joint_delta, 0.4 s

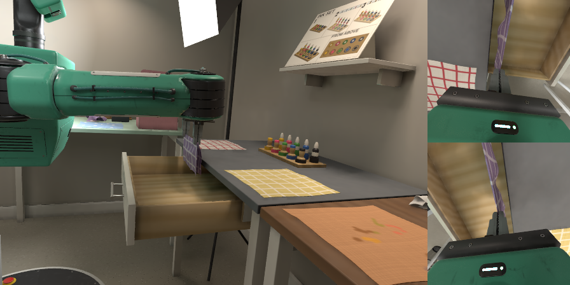R joints 93 15 -84 92 93 -97 -12, 567 17 874, -1 0 -100, 100 -2 -1, 2. L joints 93 44 -83 105 94 -98 -30, 569 201 873, -1 0 -100, -100 3 1, 2. Torso joints 456. Base. Camera 281 -927 1040, 35 92 -17, 94 -34 8

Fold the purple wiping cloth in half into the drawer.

R467504467511466540503498 L455506482512456539501498 T499 B500500500
